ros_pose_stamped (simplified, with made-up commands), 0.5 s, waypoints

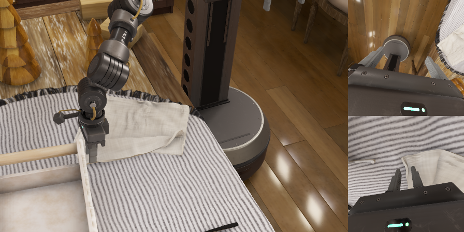R 537 -723 42, 5 -11 -99, -100 2 -5, 27. L 450 -89 351, 0 0 -100, 0 -100 0, 110. Camera 1446 -900 1037, -66 31 -68, 40 92 3
right_pose: {position: {x: 0.5370, y: -0.7232, z: 0.0421}, orientation: {x: 0.698, y: -0.714, z: 0.057, w: 0.022}}
right_gripper: {position: 0.0268}
left_pose: {position: {x: 0.4497, y: -0.0893, z: 0.3513}, orientation: {x: -1.000, y: -0.001, z: 0.001, w: 0.000}}
left_gripper: {position: 0.1100}

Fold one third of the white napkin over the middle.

right_pose: {position: {x: 0.5372, y: -0.7232, z: 0.0158}, orientation: {x: 0.701, y: -0.711, z: 0.055, w: 0.027}}
left_pose: {position: {x: 0.4481, y: -0.0897, z: 0.3517}, orientation: {x: -1.000, y: -0.001, z: 0.001, w: 0.000}}
